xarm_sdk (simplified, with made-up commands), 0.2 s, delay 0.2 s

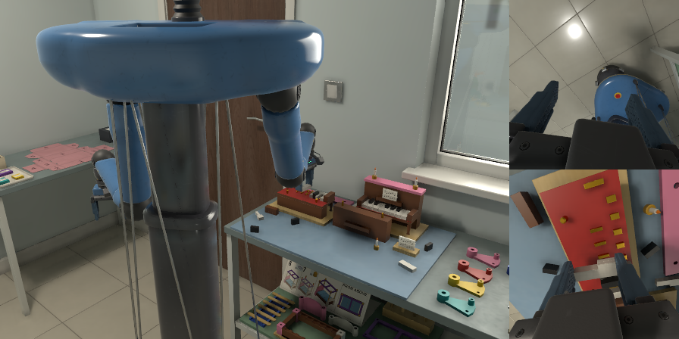R 589 -262 854, 0 0 -100, 82 -57 0, 55. L 310 440 809, 0 0 -100, 30 -95 0, 94. Base. Camera -1043 -350 1563, 92 16 -37, 17 -99 -1
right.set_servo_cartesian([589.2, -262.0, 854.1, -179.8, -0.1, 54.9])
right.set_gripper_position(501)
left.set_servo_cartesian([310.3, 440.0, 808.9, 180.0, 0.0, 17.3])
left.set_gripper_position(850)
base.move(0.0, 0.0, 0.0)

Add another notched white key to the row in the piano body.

right.set_servo_cartesian([606.4, -284.7, 844.9, -179.9, -0.1, 60.4])
right.set_gripper_position(429)
left.set_servo_cartesian([310.2, 440.2, 809.1, 179.9, 0.0, 17.3])
base.move(0.1, 0.1, 0.0)
